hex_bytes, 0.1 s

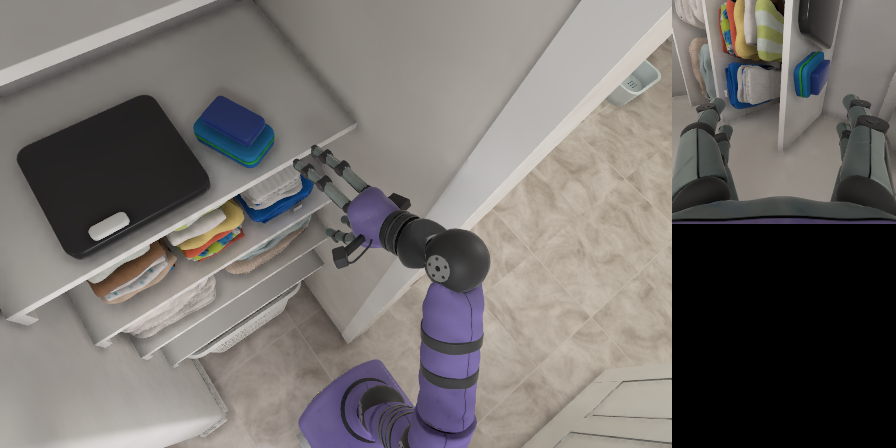R 40 598 305, -59 55 59, -39 -84 39, 126, tips 18 -73 147, 18 74 147, -18 74 147, -18 -74 147. Camera 2215, 9 92 39, 100 -9 0

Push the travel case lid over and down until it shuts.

done
